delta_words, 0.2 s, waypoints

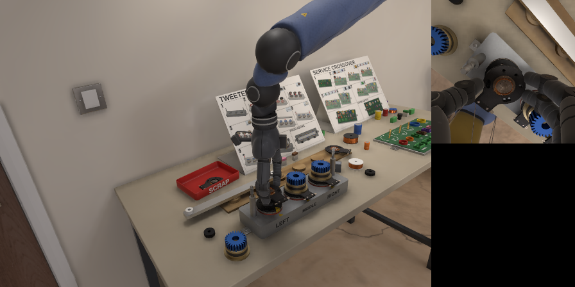R 93 423 636, 1 100 0, 33 0 94, 58, tips 0 -41 176, 15 40 178, -15 40 178. Base. Camera 1382, -4 40 92, 99 11 0

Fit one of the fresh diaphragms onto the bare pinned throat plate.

R left 1 down 19 near 1 ccw 1 close 15t500508498i500494499m500494499 B500500500
